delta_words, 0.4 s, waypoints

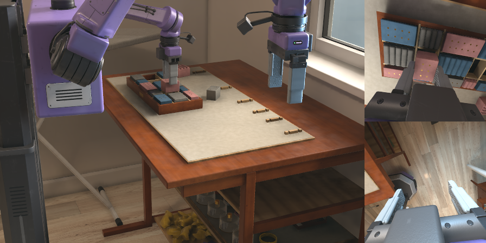R 206 361 1070, 0 100 0, 22 0 -98, 94. L -47 587 1860, -1 100 -1, -40 0 92, 44. Base. Camera 679, 0 37 93, 100 1 0

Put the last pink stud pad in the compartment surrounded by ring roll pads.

R right 0 L down 25 away 1 close 9 B500500500
